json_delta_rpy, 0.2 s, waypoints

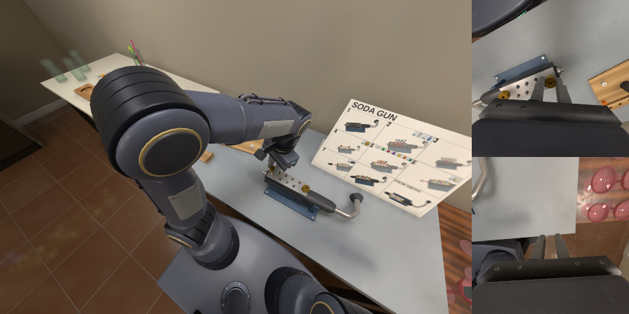R 267 -421 182, 0 0 -100, -1 -100 0, 20. L 353 83 141, -1 0 -100, 47 88 0, 22. Base. Head 33 54. Camera 33 38 619, 49 31 -81, 54 -84 0

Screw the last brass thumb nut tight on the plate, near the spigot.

{"right": {"position": {"x": 0.0, "y": 0.0, "z": -0.1}}, "left": {"position": {"x": -0.3, "y": 0.3, "z": -6.7}, "grip": 0.00}, "base": {"forward": -0.2, "left": 0.0, "turn_left": 0.0}}
